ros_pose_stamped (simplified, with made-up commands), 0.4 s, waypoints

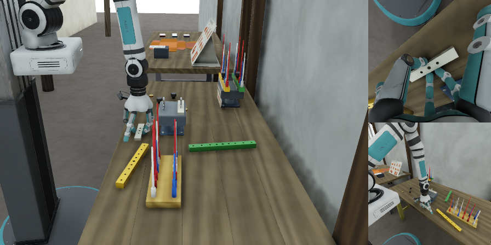R 391 -140 14, 0 0 -100, 99 -17 0, 25, tips 0 -21 146, 112 -37 130, 12 17 146, -12 16 146, -112 -37 130. Base. Camera 361 -1269 561, 16 89 -42, 98 -17 2
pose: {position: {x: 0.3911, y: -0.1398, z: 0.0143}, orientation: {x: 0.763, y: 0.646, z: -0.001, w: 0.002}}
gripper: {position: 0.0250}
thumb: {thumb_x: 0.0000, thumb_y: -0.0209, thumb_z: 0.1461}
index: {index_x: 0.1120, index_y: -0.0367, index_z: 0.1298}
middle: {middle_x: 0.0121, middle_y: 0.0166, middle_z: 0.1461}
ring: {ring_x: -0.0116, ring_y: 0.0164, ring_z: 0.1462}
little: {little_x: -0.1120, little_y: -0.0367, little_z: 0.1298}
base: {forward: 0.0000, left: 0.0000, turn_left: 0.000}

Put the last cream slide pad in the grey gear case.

pose: {position: {x: 0.3916, y: -0.1396, z: 0.0443}, orientation: {x: 0.764, y: 0.646, z: -0.003, w: 0.001}}
gripper: {position: 0.0100}
thumb: {thumb_x: 0.0000, thumb_y: -0.0149, thumb_z: 0.1437}
index: {index_x: 0.1014, index_y: -0.0331, index_z: 0.1387}
middle: {middle_x: 0.0096, middle_y: 0.0120, middle_z: 0.1438}
ring: {ring_x: -0.0087, ring_y: 0.0118, ring_z: 0.1439}
little: {little_x: -0.1014, little_y: -0.0331, little_z: 0.1387}
